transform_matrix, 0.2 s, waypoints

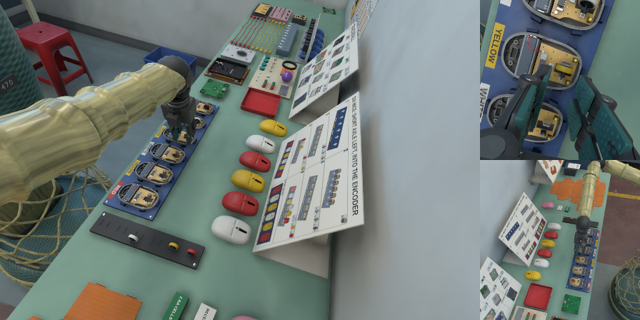R 591 145 63, 0 20 -98, 100 0 0, 31. Camera 837 -395 632, -7 66 -75, 96 25 13
matrix: 0.000 1.000 -0.002 0.591 0.980 0.000 0.197 0.145 0.197 -0.002 -0.980 0.063; gripper: 0.031

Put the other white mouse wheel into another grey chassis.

matrix: -0.010 1.000 -0.005 0.594 0.979 0.011 0.204 0.054 0.204 -0.003 -0.979 0.073; gripper: 0.034
